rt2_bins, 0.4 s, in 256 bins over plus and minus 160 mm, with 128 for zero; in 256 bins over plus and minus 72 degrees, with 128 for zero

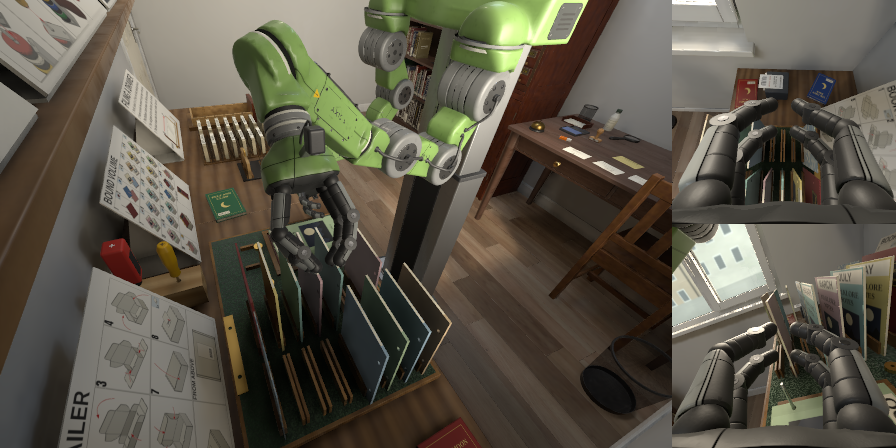R 401 127 189, 1 100 0, 95 -1 -30, 13, tips 19 -14 146, 18 15 146, -18 15 146, -18 -15 147. L 555 484 415, 0 72 -69, 100 0 0, 14, tips 18 15 147, 18 -15 147, -18 -15 147, -18 15 147. Base. Camera 655 717 695, -33 -67 -66, -91 40 5

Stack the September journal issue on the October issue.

0 114 188 124 127 102 128 228 128 128 128 128 128 128 128 128 128 128 128 128 128 128 128 128 128 128 227 128 128 128 128 128 128 128 128 128 128 128 128 128 128 128
